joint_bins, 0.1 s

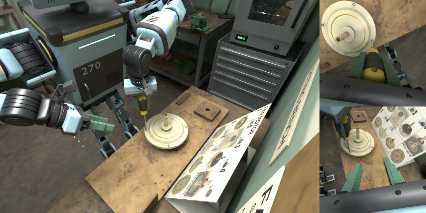R joints 137 71 -119 123 -61 38 -51, 447 -202 289, 34 70 -63, 93 -15 34, 46. L joints 131 6 -110 95 -65 72 43, 413 -27 220, 0 0 -100, -60 -80 0, 32. Torso joints 485. Base. Camera 807 -335 694, -50 51 -69, 73 69 -2

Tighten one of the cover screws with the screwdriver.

128 128 128 128 128 128 128 108 132 126 123 128 133 124 168 1 128 128 128 128
